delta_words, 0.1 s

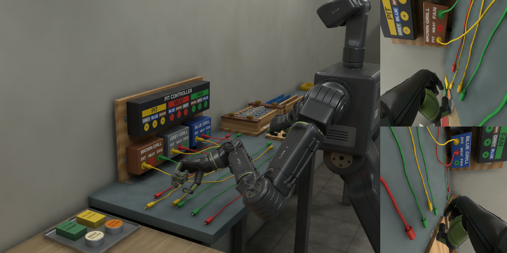R 396 588 1877, 24 71 66, -94 0 35, 9, tips 17 30 107, 18 64 108, 7 44 74, -10 40 66, -21 39 59. L -39 597 1318, -54 69 -49, 78 18 -61, 8, tips 18 -30 106, 18 -64 108, 6 -43 74, -10 -40 66, -21 -39 59. Base. Camera 653, 0 28 96, 100 0 0

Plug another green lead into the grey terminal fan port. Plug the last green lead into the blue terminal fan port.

R right 14 down 19 away 10 cw 8 open 1t500501500i500500500m500500500r500500500l500500500 L right 1 down 14 near 3 tipaway 1 ccw 5 open 1t499501500i500500500m500500501r500500500l501500499 B500500500
